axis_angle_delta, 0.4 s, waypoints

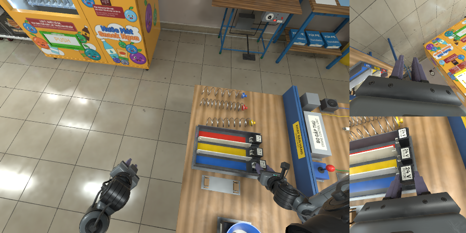R 127 -472 96, 50 -38 -78, -62 -79 -1, 35. L 418 66 220, 52 -25 -82, 85 25 46, 24. Base. Camera 214 -30 940, 39 -22 -90, -49 -87 0

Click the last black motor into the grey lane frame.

right position: 0.0 -0.1 -0.6; rotation: 0.58 0.80 -0.16 0.2; gripper: 2.2
left position: 0.0 0.0 0.0
